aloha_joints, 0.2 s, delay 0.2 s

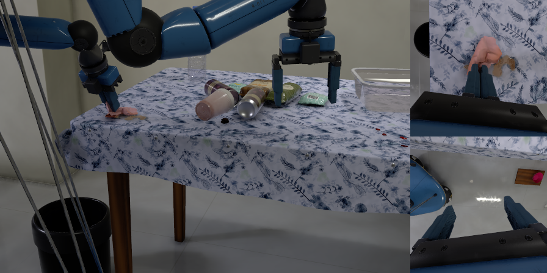R joints 10 15 99 3 -109 111, 531 -286 907, 10 3 -99, 86 -50 7, 94. L joints -18 -33 117 -23 -70 -120, 304 228 785, 37 27 -89, 59 -81 0, 6. Torso joints 711. Camera -62 -963 1145, 45 82 -34, 88 -48 1
[-0.322, -0.569, 2.048, -0.407, -1.217, -2.099, 0.06, 0.177, 0.265, 1.720, 0.048, -1.894, 1.933, 1.00, 0.711]

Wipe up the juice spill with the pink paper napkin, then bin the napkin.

[-0.437, -0.480, 1.953, -0.431, -1.260, -1.986, 0.02, 0.177, 0.265, 1.721, 0.048, -1.895, 1.933, 1.00, 0.711]
